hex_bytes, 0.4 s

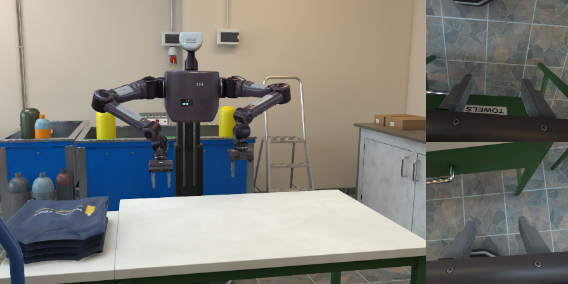R -238 536 2043, 8 89 -45, -99 0 -17, 59. L 137 494 2114, 0 100 0, 99 0 16, 67. Base. Camera 1349, 0 16 99, 100 0 0

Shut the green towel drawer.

80A9065C58006D380E5ED8488897B68008008005DA800800800
